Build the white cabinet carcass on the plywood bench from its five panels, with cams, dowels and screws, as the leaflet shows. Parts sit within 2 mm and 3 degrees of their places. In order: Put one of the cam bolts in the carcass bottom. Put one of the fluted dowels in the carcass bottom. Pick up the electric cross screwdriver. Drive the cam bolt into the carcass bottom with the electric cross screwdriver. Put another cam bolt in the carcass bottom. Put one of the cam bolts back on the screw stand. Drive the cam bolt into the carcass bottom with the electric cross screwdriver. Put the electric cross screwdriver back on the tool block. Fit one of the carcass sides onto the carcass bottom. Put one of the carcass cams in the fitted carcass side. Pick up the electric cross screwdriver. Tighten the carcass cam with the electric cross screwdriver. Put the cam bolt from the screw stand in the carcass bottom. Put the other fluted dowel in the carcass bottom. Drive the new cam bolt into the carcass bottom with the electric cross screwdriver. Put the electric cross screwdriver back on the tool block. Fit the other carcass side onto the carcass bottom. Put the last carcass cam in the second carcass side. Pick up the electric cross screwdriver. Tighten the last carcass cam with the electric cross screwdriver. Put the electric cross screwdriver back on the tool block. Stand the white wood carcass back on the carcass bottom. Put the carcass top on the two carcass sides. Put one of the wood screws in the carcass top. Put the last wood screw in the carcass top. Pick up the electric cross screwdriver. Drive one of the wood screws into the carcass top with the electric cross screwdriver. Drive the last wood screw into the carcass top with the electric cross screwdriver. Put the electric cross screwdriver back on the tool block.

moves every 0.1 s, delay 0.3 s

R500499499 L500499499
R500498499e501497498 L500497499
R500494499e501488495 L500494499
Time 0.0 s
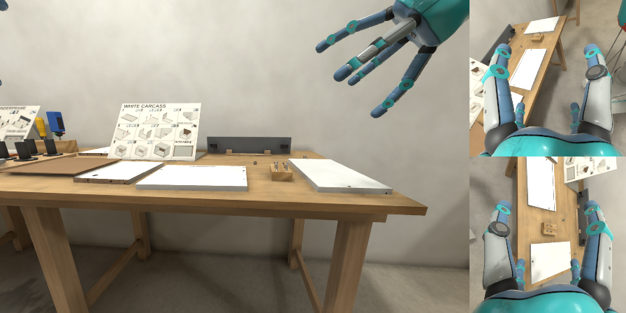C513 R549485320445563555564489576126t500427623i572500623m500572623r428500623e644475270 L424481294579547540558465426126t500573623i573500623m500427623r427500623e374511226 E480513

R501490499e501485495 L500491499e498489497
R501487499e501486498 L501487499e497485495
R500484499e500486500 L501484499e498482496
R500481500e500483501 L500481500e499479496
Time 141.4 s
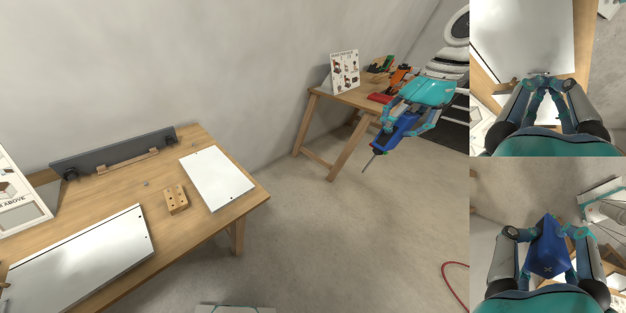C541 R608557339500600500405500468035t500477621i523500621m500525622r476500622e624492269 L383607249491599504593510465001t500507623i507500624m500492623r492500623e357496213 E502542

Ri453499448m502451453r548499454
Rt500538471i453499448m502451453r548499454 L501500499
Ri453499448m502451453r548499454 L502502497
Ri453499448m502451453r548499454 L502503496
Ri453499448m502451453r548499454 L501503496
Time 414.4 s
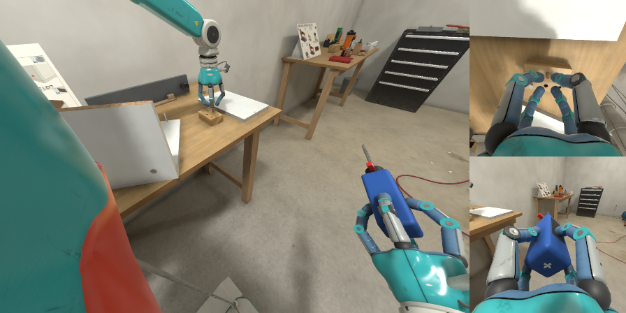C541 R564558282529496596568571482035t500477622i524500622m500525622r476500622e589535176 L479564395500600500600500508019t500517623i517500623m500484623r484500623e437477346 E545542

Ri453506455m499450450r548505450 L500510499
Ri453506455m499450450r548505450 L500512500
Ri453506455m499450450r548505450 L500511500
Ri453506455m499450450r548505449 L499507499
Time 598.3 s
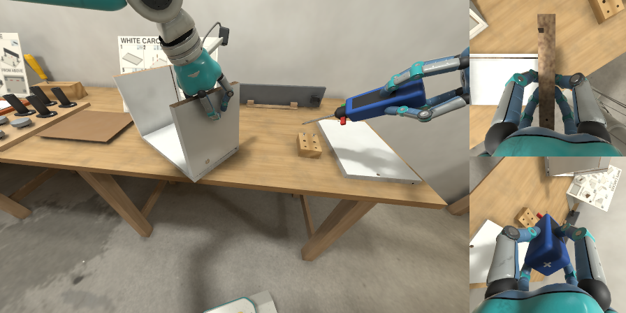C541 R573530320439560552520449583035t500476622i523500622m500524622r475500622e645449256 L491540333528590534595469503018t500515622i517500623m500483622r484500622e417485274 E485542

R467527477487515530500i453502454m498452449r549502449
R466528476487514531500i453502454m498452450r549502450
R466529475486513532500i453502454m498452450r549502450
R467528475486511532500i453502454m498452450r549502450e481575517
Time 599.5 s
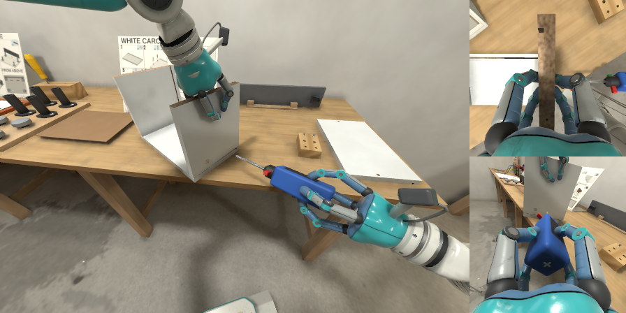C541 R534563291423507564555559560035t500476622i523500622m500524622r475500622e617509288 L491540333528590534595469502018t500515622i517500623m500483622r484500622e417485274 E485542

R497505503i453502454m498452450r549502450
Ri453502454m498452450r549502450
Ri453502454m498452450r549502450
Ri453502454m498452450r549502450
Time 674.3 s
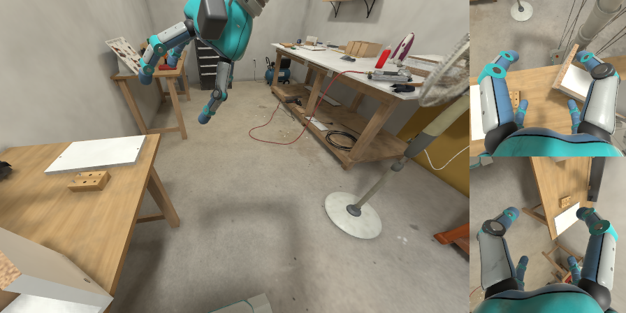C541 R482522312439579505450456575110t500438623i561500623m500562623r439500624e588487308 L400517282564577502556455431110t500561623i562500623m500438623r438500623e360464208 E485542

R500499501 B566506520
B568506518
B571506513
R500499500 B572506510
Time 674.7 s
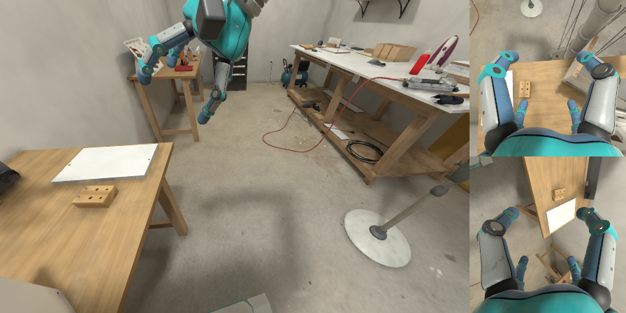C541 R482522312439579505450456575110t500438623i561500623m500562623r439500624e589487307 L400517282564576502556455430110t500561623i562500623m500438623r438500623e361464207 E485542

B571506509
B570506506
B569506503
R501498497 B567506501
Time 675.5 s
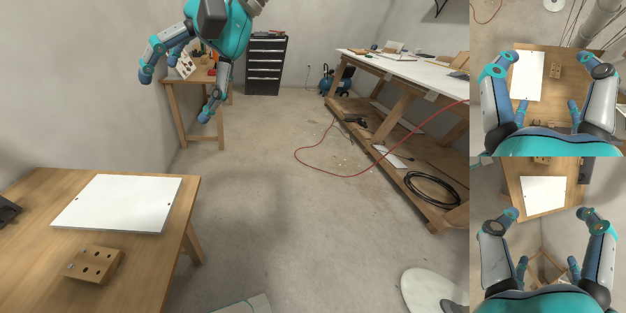C541 R482522312439579505450456575110t500438623i561500623m500562623r439500624e589487307 L400517282564576502556455431110t500561623i562500623m500438623r438500623e361464206 E485542

B543506491
B537506489
B529506487
B522506484
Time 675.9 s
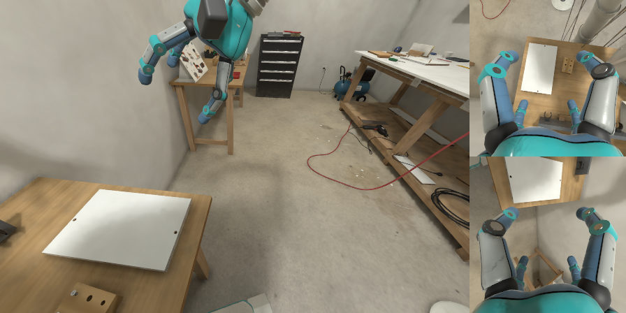C541 R482522311439579505450456575110t500438623i561500623m500562623r439500624e588487308 L400517282564576502556455431110t500561623i562500623m500438623r438500623e360464207 E485542

B514506483
hold
hold
hold
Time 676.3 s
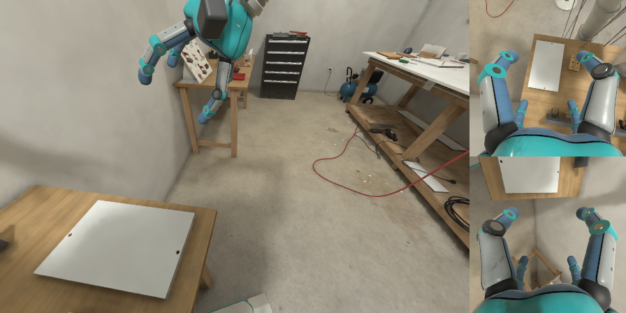C541 R482522311439579505450456575110t500438623i561500623m500562623r439500624e587487310 L400517282564576502556455431110t500561623i562500623m500438623r438500623e360464207 E485542

hold
hold
hold
hold
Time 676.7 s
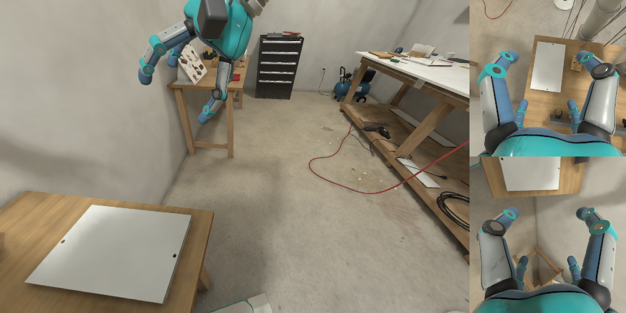C541 R482522312439579505450456575110t500438623i561500623m500562623r439500624e587487311 L400517282564577502556455430110t500561623i562500623m500438623r438500623e360464209 E485542

hold
R498506493 L500507499496495500500 B500500500
R496517488 L499518500491490500500
R493529480 L499531499484483501500
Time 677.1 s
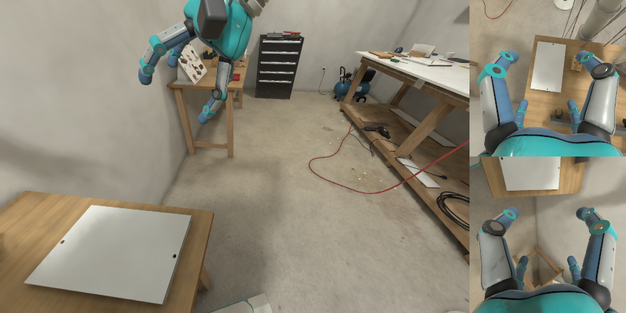C541 R482522312439579505450456575110t500438623i561500623m500562623r439500624e587487311 L400517282564577502556455430110t500561623i562500623m500438623r438500623e360464209 E485542

R490537474 L498541500479477501500
R489543471 L497548501476473501500
R489544470 L497549501475472502500
R489544470 L497549500476472502500
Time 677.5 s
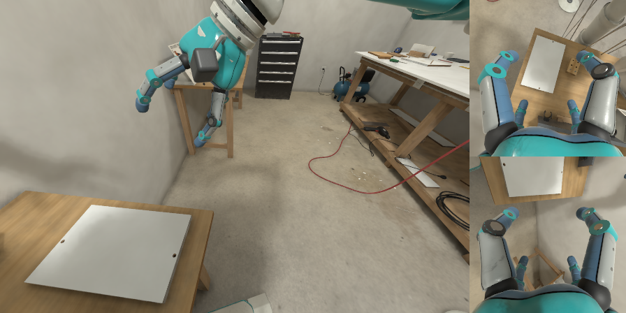C541 R480532306439579505450456575110t500438623i561500623m500562623r439500624e585492310 L399527282564577501568444452110t500561623i562500623m500438623r438500623e360467211 E485542

R489544470 L497549500476472502500e506520515
R489544470e487532481 L498550500476472503500e508520518
R489544471e487530479 L498549501476472503500
R490543473e488529477 L498547501479475503500
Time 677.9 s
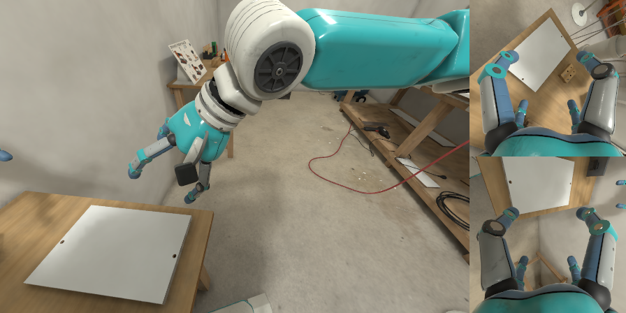C541 R475552293439579505450456575110t500438623i561500623m500562623r439500624e579508304 L398549283563578498578437506110t500561623i562500623m500438623r438500623e361476217 E485542

R492542476e490527477 L498545500482479503500
R495533483e494519482 L499534500488486502500
R498523491 L499522499494493501500
R500511497 L500510499499497501500
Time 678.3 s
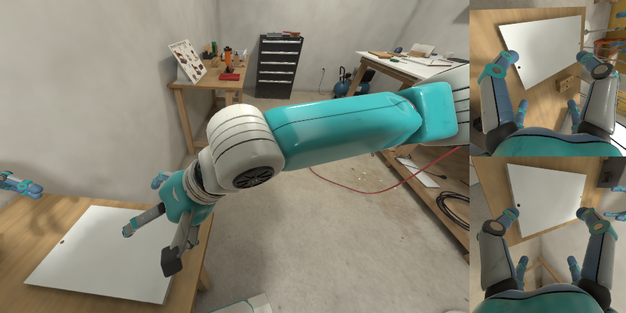C541 R470571281439579505450456575110t500438623i561500623m500562623r439500624e574521295 L397571284562578495567450555110t500561623i562500623m500438623r438500623e366487225 E485542

L500502499500499501500
R500499499
hold
L501500500
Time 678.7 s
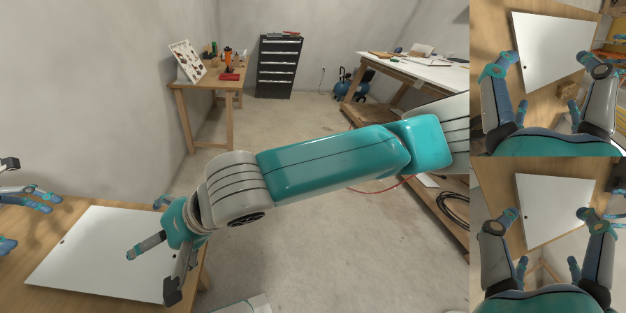C541 R469580278439579505450456575110t500438623i561500623m500562623r439500624e572527289 L397580284562579495561456566110t500561623i562500623m500438623r438500623e369494229 E485542

R498505500 L502505501
R495512500 L504512502500501500500
R494519500499501500500 L505518502
R493522500 L506521503501501500500
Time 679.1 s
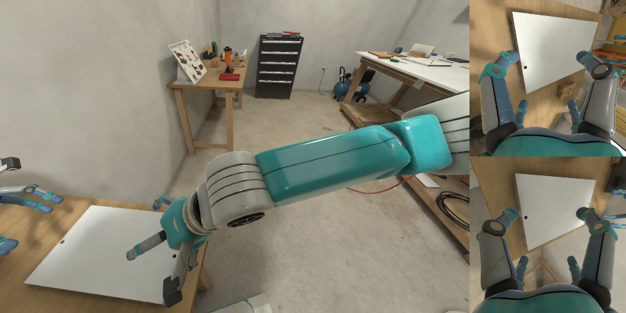C541 R469581278439579505450456575110t500438623i561500623m500562623r439500624e572527289 L397581284561579495561457566110t500561623i562500623m500438623r438500623e369494229 E485542

R494521499 L505520502501501500500
R496519500 L504517500
R497516500 L503515499
R498514500 L503513499
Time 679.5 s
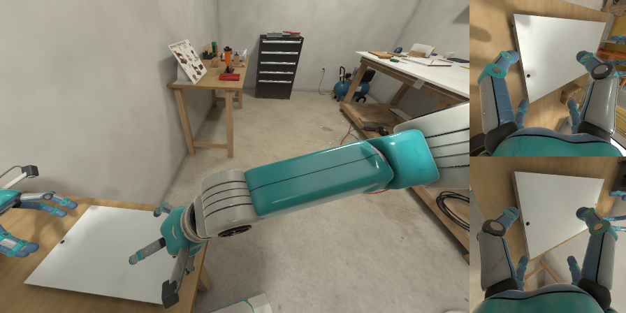C541 R466589278439579505451457576110t500438623i561500623m500562623r439500624e569530286 L399589285561579494562456565110t500561623i562500623m500438623r438500623e373500232 E485542

R498510499 L502509500
R499505499 L501505500
R500502500 L501502500
R501500500
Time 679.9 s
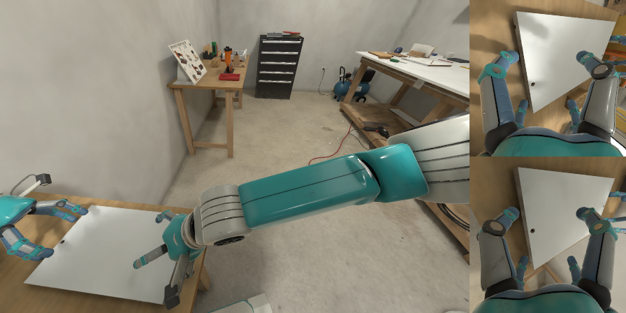C541 R465597278439579505451457576110t500438623i561500623m500562623r439500624e566532283 L400596285562579494562456565110t500561623i562500623m500438623r438500623e378506234 E485542

Rr499500499
hold
hold
R497499500 L504498499
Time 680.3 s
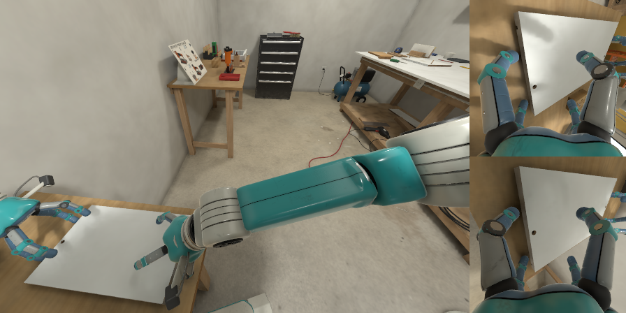C541 R464598278439579505451457576110t500438623i561500623m500562623r439500624e566533282 L400597285561579494562456565110t500561623i562500623m500438623r438500623e379507235 E485542

R494499500 L507498498
R491499500r499500500e491498502 L508499498
R491499500 L508499499
R492499500 L509499499
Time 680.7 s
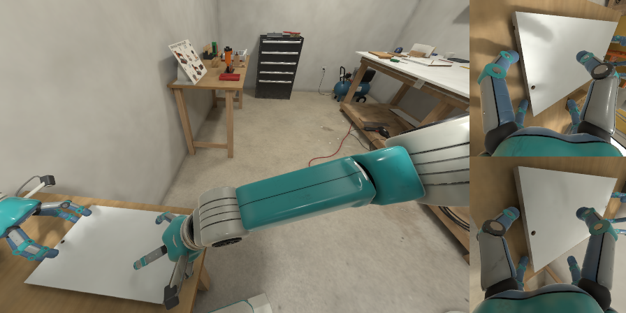C541 R464598278439579505451457576110t500438623i561500623m500562623r438500623e565533282 L402597285561579494562456565110t500561623i562500623m500438623r438500623e379507235 E485542

R490498500t500501500 L511499498
R491498500t500502500r501500501 Lm500503501
L509499499499501498500i496500501m500505501
Rt500504501r503500502 Li494500502m500507502
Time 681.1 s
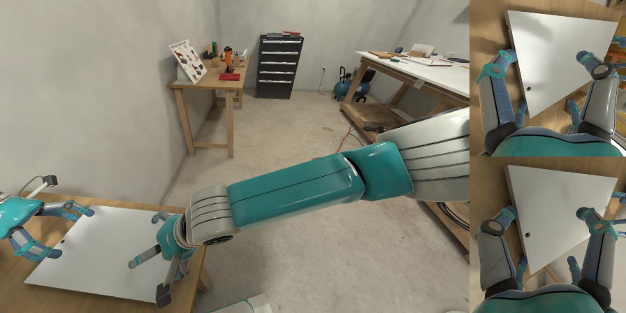C541 R461598278440580505450458576112t500436623i561500623m500562623r437500622e562532283 L403597285560580495563457565113t500561623i564500622m500435622r438500623e378506234 E485542

Rt500505501
Rr504500502 Li493500503m500508502
R493496500t500506502 L509498499i492500503m500509502
R493494500t500507502r505500502 L509495499i491500502m500510502
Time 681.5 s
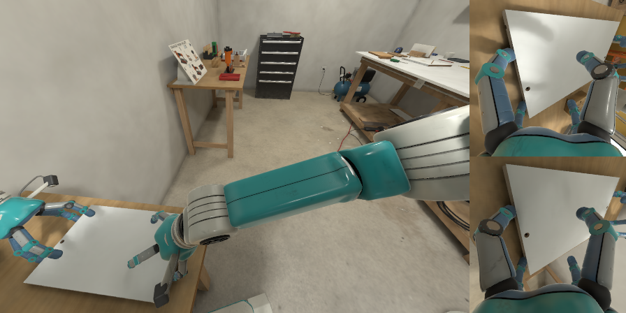C541 R461598278441581505450458576113t500435622i561500623m500562623r436500622e561531283 L403597285559580494563458565114t500561623i566500622m500434622r438500623e377505234 E485542

R493489500 L509491499
R493483499t500508502r506500502 L510486499i490500502m500511502
R493476500r507500502 L510480499i489500502m500512502
R493471501500499503500t500509502r508500502 L510475499500500497500i488500502
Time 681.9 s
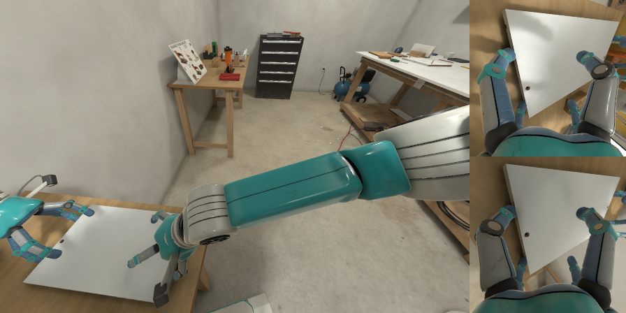C541 R461597278441581505450458576113t500435622i561500623m500562623r435500623e561531283 L404596285559580495563458565113t500561623i566500623m500434622r438500623e377505233 E485542

R494464503500498503500t500508502i494500501m500495501 L511469500500499497500i487500502m500513503
R494458505t500510501i489500501m500490501r511500502e502484517 L511463501500498497500
R495454506500497504500t500509501 L512458501500498497500i486500502m500514503
R495451506500496503500 L512456501500498496500m500515503
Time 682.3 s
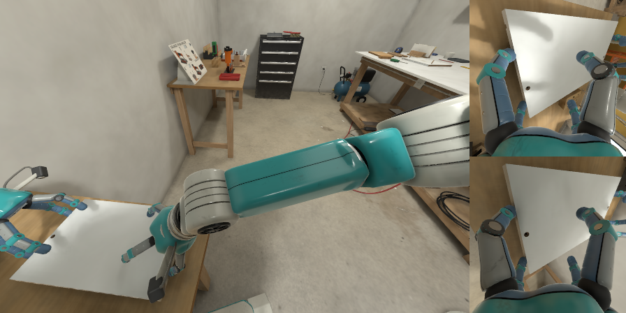C541 R461589279441581505449459575113t500435623i561500623m500562623r435500623e562529286 L404588285559580495563458565113t500561623i565500623m500435622r438500623e373499232 E485542

R495450507500497503500 L513454502500497496500i485500502m500516503e490472494
R494449507500497503500 L512454502500497496500
R495449507500496504500t500508502i501500501m500501501r509500502 L513453502500497496500i485500502m500517503
R495449507500496504500t500506501i503500500m500503500r507500501e500473518 L513453501500497496500i484500502m500518503
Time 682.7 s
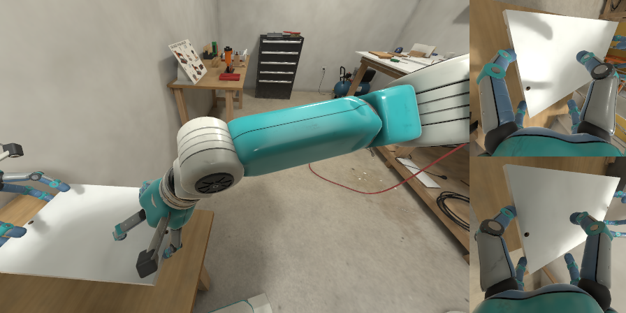C541 R462572282441581502446459573104t500436623i551500624m500553624r435500623e564521295 L404571286559580498560457568113t500561623i565500623m500435622r438500623e367488227 E485542

R495450507500496503500i505500500m500504500r506500502 L513453502500497496500m500519502
R495451506500496503500t500505501m500504499r505500501 L513455502500498496500i484500502
R495455505i504500499m500504499r504500501 L513459502500498497500i483500502m500520502
R494462504499498504500i503500499 L512465501500498497500m500520502
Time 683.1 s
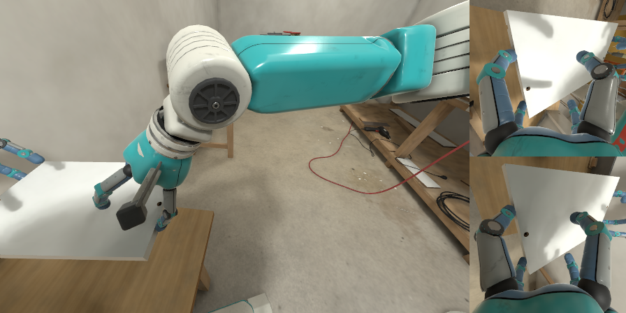C541 R463553286441581500442458570106t500435622i552500624m500554625r435500623e565510303 L405552287560580501556457571113t500561623i564500623m500435622r438500623e363475223 E485542

R494471502500498504500t500505501m500503499 L512474501i483500502m500521503
R494479500500498504500i502500500m500502500r505500502 L511483501i483500502m500522503
R494487499 L510490500500500496500i482500502
Rm500501500 Lm500523503
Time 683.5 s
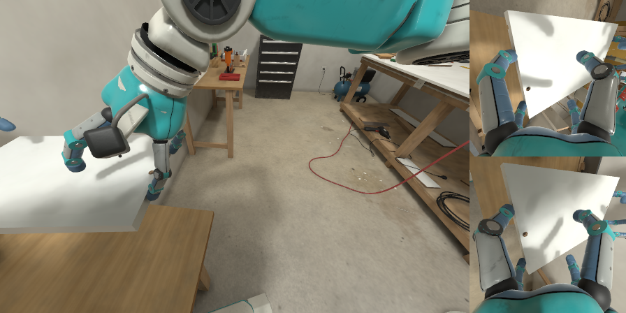C541 R464537289442581497440459568111t500433622i557500624m500558624r433500622e565500308 L406537288559580503554458573113t500561623i563500623m500435622r438500623e362467220 E485542

Ri501500500r506500502
R493494497500500503500t500508502i497500500m500497500r510500502 L510497499501500497500i481500502m500524502
Rt500512503i492500501m500492501r515500503
L510497500m500525502
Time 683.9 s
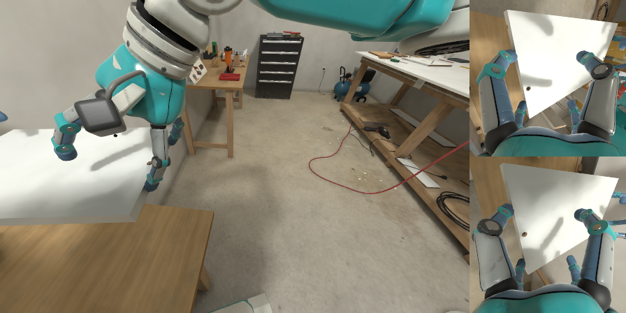C541 R464535290441581497439459568114t500432622i558500624m500560624r431500622e566498309 L406534288560580502554458573112t500561623i563500623m500435622r438500623e362465219 E485542

Li480500502m500526502 B499500499
Rt500511502i499500500m500499500r512500503 B493500491
Rt500509502i502500500m500502500r510500503 Lm500527502 B480500476
R495494495t500508502i504500500m500504500r509500503 B467501459
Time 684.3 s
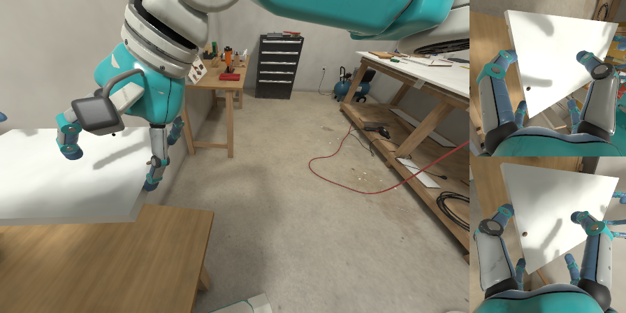C541 R464534290442581497439459568107t500433622i552500624m500553624r432500622e565497309 L406534288560580503554458573112t500561623i563500623m500435622r438500623e362465219 E485542

Ri505500500m500505500r508500503 L513495495i479500502m500528502 B457500447
Rt500507501i504500499m500504499r508500502 L512496498 B450499436
R493495497i503500499m500503499r507500502 Lm500528502 B447499427
Ri502500499m500502499 Lm500529502 B448498422
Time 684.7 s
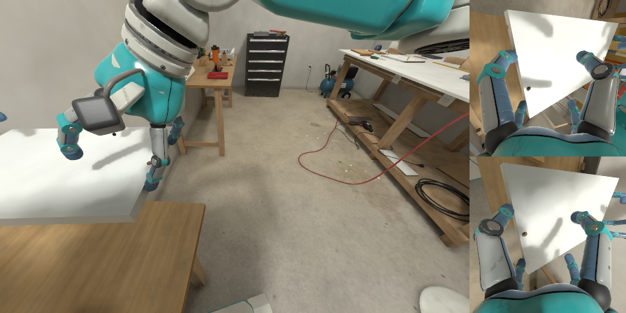C542 R464534290442581497439459568109t500432622i554500625m500555625r432500622e563497312 L406534288560580503554457573112t500561623i563500623m500436622r438500623e361465218 E485542

Rt500507502i502500500m500502500 L511497502i479500502 B453497423
R493495498r507500502 L510497501m500529502 B462495430
B473494440
Rt500510502i496500500m500496500r512500503 L509499503m500530502 B486494454
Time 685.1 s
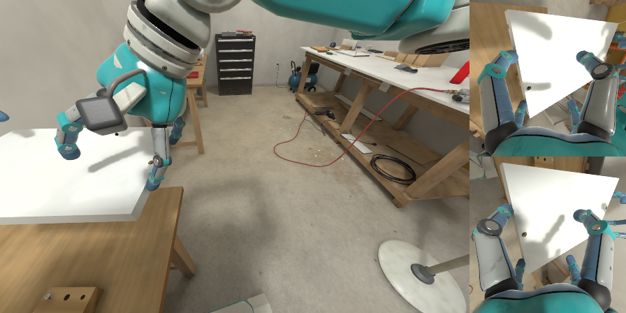C541 R464534290442581497439459568113t500432621i557500624m500558624r431500622e563497313 L406534288560580503554458573111t500561623i562500623m500436623r438500623e361465219 E485542

R492496501t500513503i492500501m500492501r516500504 Li480500502 B491494473
L509498502 B486494491
R490494493 L508496496m500530501 B476494499
B467495497
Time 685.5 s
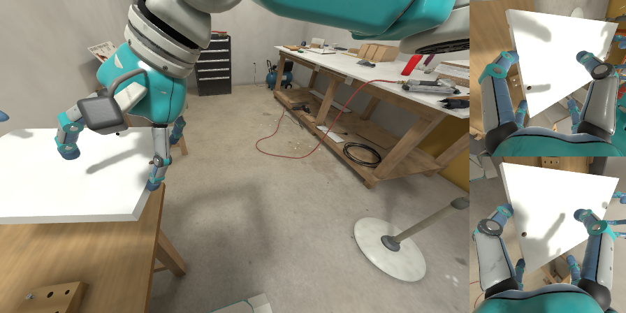C541 R465534290442581497439459568113t500432622i557500624m500558624r431500622e565497310 L406534288560580503554458573110t500561623i561500623m500437623r438500623e361465219 E485542

Li481500502 B458497495
Rt500510502i501500500m500501500r512500503 B451497499
Rt500509502i503500500m500503500r511500503 B445498505
Rt500508501i505500499m500505499r509500502 B439499508
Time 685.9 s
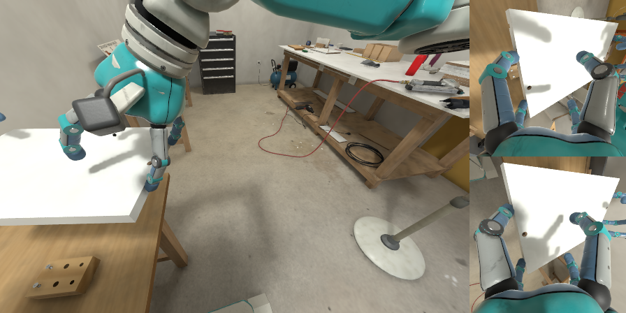C541 R464534290442582497439459568106t500433622i551500625m500552625r432500622e565497312 L406534287560580503554457573110t500561623i561500623m500437623r438500623e361465221 E485542

Ri505500499m500505499r508500502 Li482500502m500530501 B435499511
Rt500507502i504500499m500504499 L512496498 B433500515
Rt500507502i503500499m500503499r508500502 B433501517
Li482500501m500531500 B434501520
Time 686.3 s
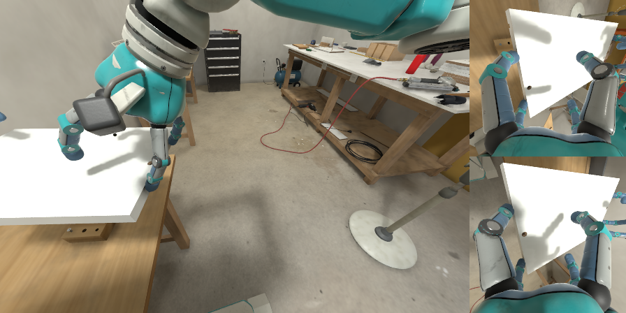C541 R464535290442582497439459568110t500432622i554500625m500555625r431500622e565497312 L406534288560580503554457573110t500561623i561500623m500438623r438500623e361465223 E485542

Ri502500500m500502500r508500502 Li483500501 B437501522
Rt500507502r507500502 B441502522
L510498501 B446502523
R494494496t500510502i496500500m500496500r512500503 B454502524
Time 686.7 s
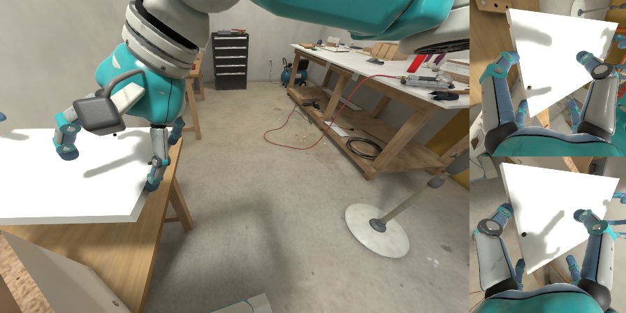C541 R464535290442581497439459568114t500432622i557500624m500559624r430500621e565497312 L406534288560580503554457573110t500561623i561500624m500438623r438500623e361465223 E485542

Rt500513503i492500501m500492501r516500504 Li485500501 B463503520
B471503519
R492496502 L510499505i486500501 B481503517
B492503515
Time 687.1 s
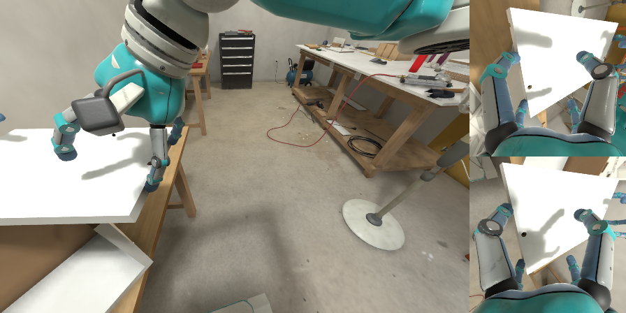C541 R464534290442581497439459568113t500432622i557500624m500558624r430500621e564497312 L406534288560580503554457573109t500561623i560500624m500439623r438500623e361465222 E485542

Li487500501 B498504516
Rt500510502i502500500m500502500r513500503 B498504520
R491495496t500509502i503500500m500504500r511500503 L510497499 B497504529
Rt500508502i505500500r509500503 Li488500502 B496505541
